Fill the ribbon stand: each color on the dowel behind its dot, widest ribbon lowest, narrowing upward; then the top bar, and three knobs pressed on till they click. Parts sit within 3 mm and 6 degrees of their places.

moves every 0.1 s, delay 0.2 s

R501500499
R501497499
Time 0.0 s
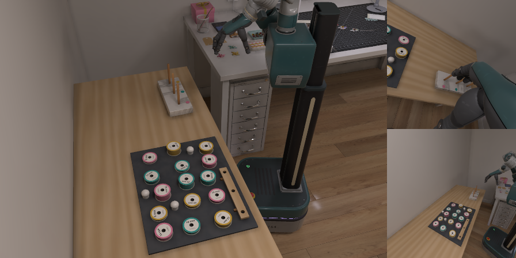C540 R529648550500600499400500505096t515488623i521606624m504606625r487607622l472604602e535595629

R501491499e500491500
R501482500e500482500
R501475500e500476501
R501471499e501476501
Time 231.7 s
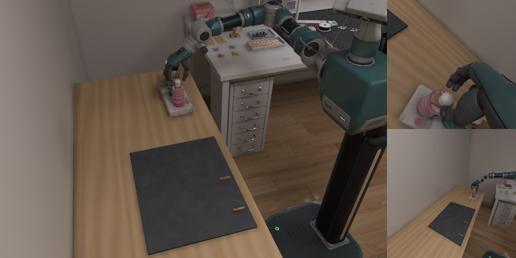C540 R475688573498600500404498472037t515521624i524573625m507573625r490540566l478539559e577636606

hold
R501499499
hold
hold
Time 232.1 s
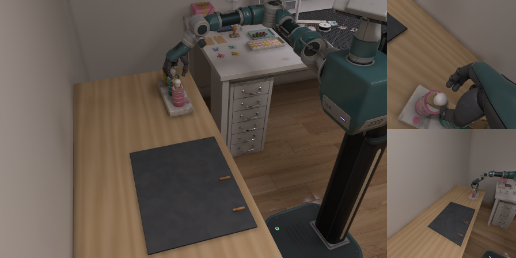C540 R475685574499600500404499472037t515521624i524573625m507573625r490540566l478539559e576636606

hold
Ri500501500
Rt515507501i501511501m500505501r500499501
Rt540525493i502532496m500521503r500500517l501499506
Rt551546478i502552486m499555495r496527548l496508530
Rt537560462i502556474m498569480r493579546l486542544
Rt503562455i501534480m498554475r492598516l479576524
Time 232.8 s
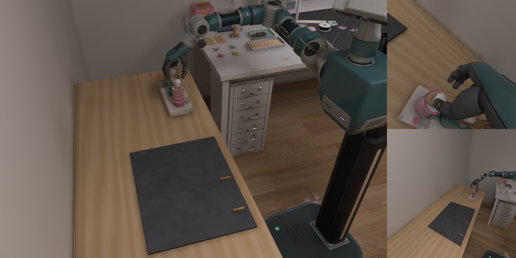C540 R475685574499600500404499472044t553542619i525604622m507597629r490541587l480539569e576636606

Rt491540469i500515488r497574488l483570500
Rt488519486i500505495m499505496l493536489
Rt494502501i497493507m499491508r500509493l498511492
Rt495487509i491463523m499451522r501480512l500496502
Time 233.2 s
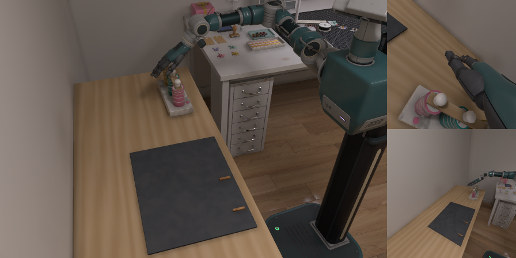C540 R475685574499600500404499472029t561602575i526640601m504650606r483639604l458614593e576636606

Rt489473513i491430527m500409502r503433514l507465511
Rt478460508i495423514m502408463r506406482l517430494
Rt468455498i499443501m503444453r506427453l518433466
Rt476468494m502483468r504467453l507460460
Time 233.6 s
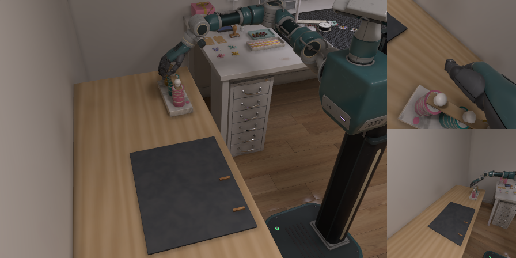C540 R475685574499600500404499472000t542571588i517564628m505550597r488556605l473561598e576636606

Rt486484494i500496499r501494477l505491472
Rt493496496i500499500m500499494r500499493
R501500499t497498498i500497499m500500495r500500496l501500496
R501505499t497498499i500497499l501500498
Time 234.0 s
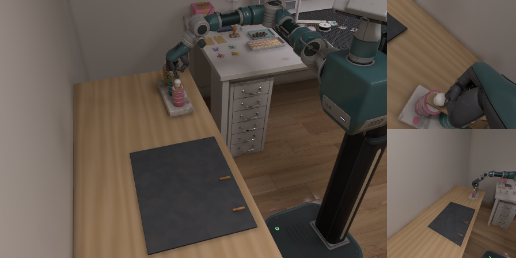C540 R475685574499600500404499472000t524546582i517551626m506543578r490540569l477539562e576636606

R501510500t498498499
R501513500t499499498r500500499
R501512499
R502514499500499500500i500500501
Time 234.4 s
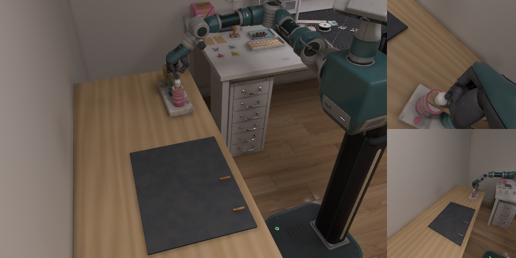C540 R474688574498600500404498472000t521544581i517547624m506544575r490540566l478539560e576636606

R502517499
R503518499i500503501
Ri500503501
hold
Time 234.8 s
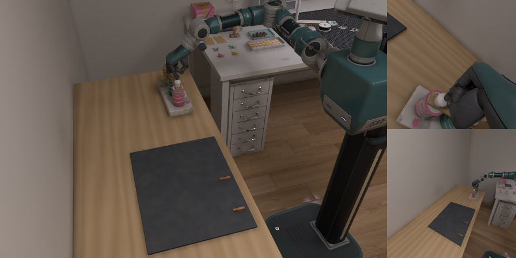C540 R474689574496600499404496472000t521544580i518544623m506544574r490540566l478539560e576636606

Ri499503501
Rt500501500
R504513499i499504501
R504504499i499505502
R503497500i499505502
R502491501i499506502
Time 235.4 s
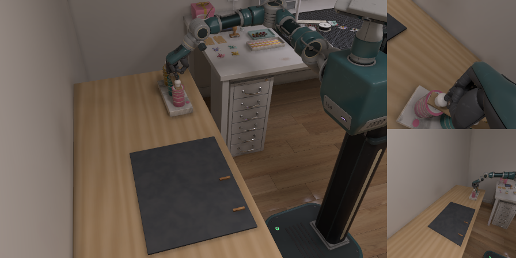C540 R474689574497600499404497472000t521544580i518546624m506544574r490540566l478539560e576636606

R500488505i499505502
R499487509i500501500
R497489515500500499500i500498499
R495492520i500498499
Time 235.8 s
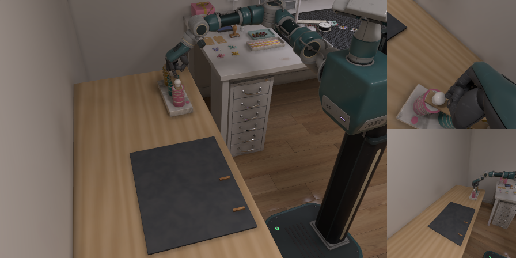C540 R474685577498600500404499472000t521544580i517548625m506544574r490540566l478539560e576636606

R493495525501501499500i500502501
R493498527i500502501
R493500527501500499500
R494503525
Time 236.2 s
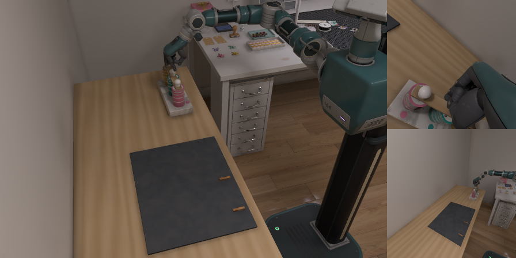C540 R471683588500600501404500472000t521544580i517548625m506544574r490540566l478539560e575638606

R495505520500500499500
R497506515
R499508508
R500510504
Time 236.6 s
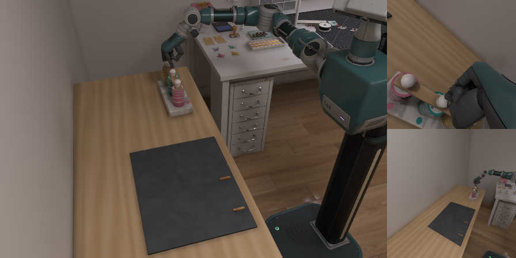C540 R469685595501600500404501472000t521544580i517548625m506544574r490540566l478539560e572640605

R501512500
R502512499
R502513499
R502517499
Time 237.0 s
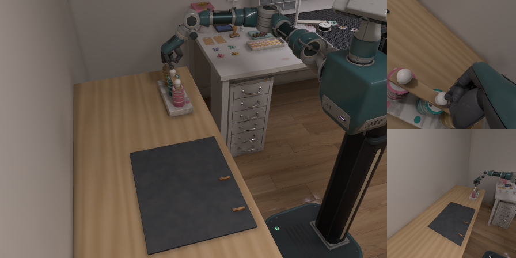C540 R468688596500600501404500472000t521544580i518547624m506544574r490540566l478539560e572640605

R502518500i499503501
hold
Ri499505502
Ri499506502
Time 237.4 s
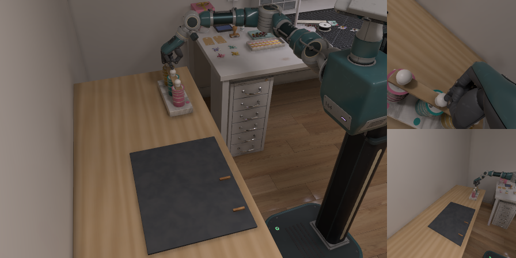C540 R468688596499600500404499473000t521544580i518544623m506544574r490540566l478539560e572641605

hold
R503516499
R503509499i499506502
R503501499i499506502
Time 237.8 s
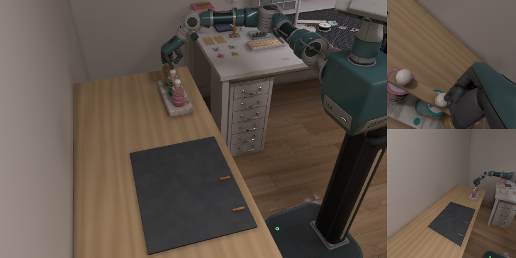C540 R468688596499600500404499473000t521544580i518545624m506544574r490540566l478539560e572641605

R502495500i499506502
R501490503
R500487507i499503501
R499487511i500498499
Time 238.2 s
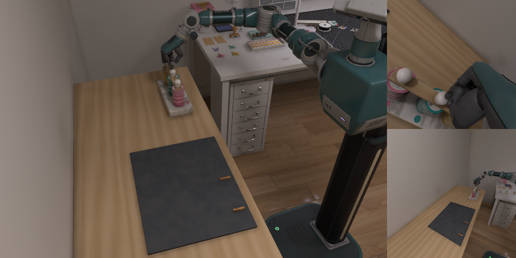C540 R468687597501600500404501472000t521544580i517551626m506544574r490540566l478539560e572641605

R496490517i501496499
R494494523
R493497527
R493499528
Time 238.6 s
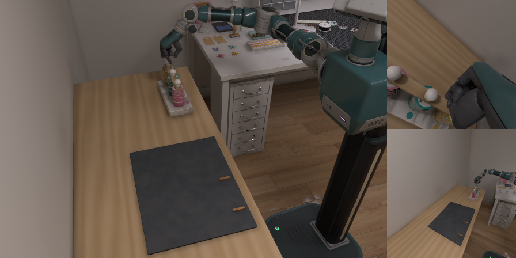C540 R466683605501600501404501472000t521544580i517549625m506544574r490540566l478539560e569644604

R493501526
R495503522
R497506516
R499507511
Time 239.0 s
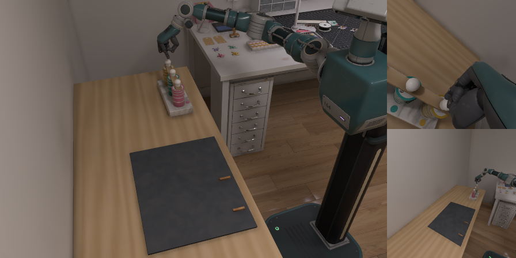C540 R463684615501600500404501472000t521544580i517548625m506544574r490540566l478539560e562649600

R500509505
R501511501
R502512499
R503511499
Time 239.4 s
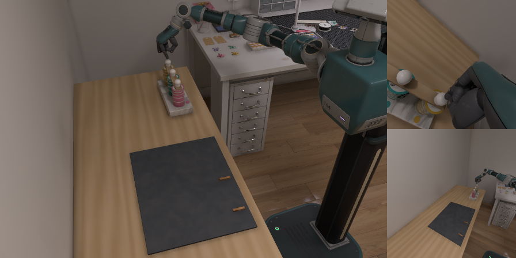C540 R462688618501600501404501472000t521544580i517548625m506544574r490540566l478539560e560650598

R503515499
R503518500
R502518500i499502501
Ri499503501
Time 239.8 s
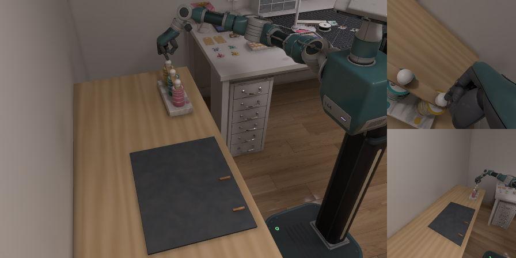C540 R462688617499600500404499473000t521544580i518546624m506544574r490540566l478539560e560651599

hold
hold
R503507500i499504501
R504496499502499498500i499505501
